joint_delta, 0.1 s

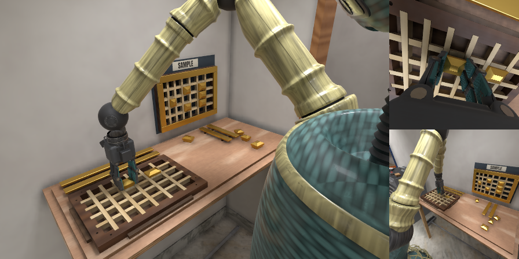R joints 142 8 27 109 -34 -43 57, 682 -49 61, 0 -1 -100, -22 -97 1, 41. Torso joints 512. Camera 96 336 533, 55 -73 -41, -81 -59 -3

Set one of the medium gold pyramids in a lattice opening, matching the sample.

R496497497501499507501490
